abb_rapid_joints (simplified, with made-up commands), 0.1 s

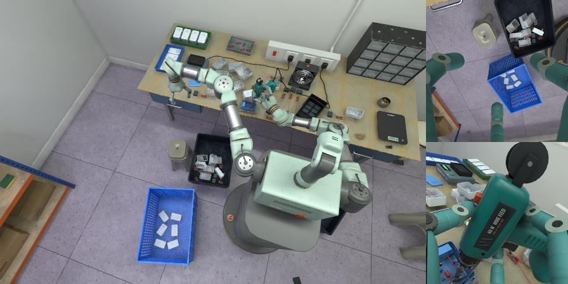R joints 72 -1 -101 80 -14 -46 -143, 605 257 187, 70 71 -8, 70 -70 -15, 58, tips 0 -36 146, 22 20 148, -39 23 148. L joints 102 26 90 62 -66 -110 55, 392 685 235, 0 0 -100, 29 -96 0, 88, tips 0 52 147, 45 -26 147, -45 -26 147. Torso joints 354. Base. Camera -267 236 1275, 39 15 -91, 31 -95 -2
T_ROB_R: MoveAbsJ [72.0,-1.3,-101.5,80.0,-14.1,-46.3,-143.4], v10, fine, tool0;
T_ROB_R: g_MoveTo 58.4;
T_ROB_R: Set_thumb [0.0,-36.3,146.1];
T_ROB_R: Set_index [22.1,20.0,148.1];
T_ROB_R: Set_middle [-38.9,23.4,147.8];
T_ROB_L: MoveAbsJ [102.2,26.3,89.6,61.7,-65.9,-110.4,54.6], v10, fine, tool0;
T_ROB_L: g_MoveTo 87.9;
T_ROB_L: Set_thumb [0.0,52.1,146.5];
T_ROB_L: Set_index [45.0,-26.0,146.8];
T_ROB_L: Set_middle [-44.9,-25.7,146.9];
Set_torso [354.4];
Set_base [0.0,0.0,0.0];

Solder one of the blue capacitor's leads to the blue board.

T_ROB_R: MoveAbsJ [71.9,-1.3,-101.4,79.9,-14.6,-46.3,-143.3], v10, fine, tool0;
T_ROB_R: g_MoveTo 43.5;
T_ROB_R: Set_thumb [0.0,-23.7,142.8];
T_ROB_R: Set_index [16.5,7.9,144.6];
T_ROB_R: Set_middle [-31.3,16.8,146.7];
T_ROB_L: g_MoveTo 88.8;
T_ROB_L: Set_thumb [0.0,52.4,147.0];
T_ROB_L: Set_index [45.3,-25.6,146.9];
T_ROB_L: Set_middle [-45.2,-25.8,146.9];
Set_base [0.0,-0.1,0.0];
